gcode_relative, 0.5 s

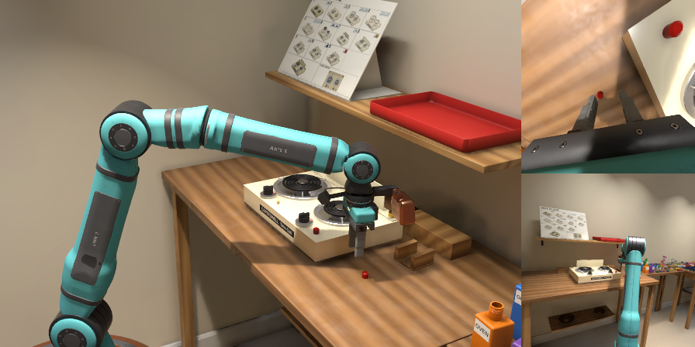R 516 -572 73, 0 1 -100, 60 80 1, 40. Base. Camera -628 -1350 826, 67 64 -38, 69 -72 -1

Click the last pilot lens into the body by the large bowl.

G91 G1 X-0.6 Y-10.4 Z-14.4 A0.0 B-0.1 C1.1 S39.7
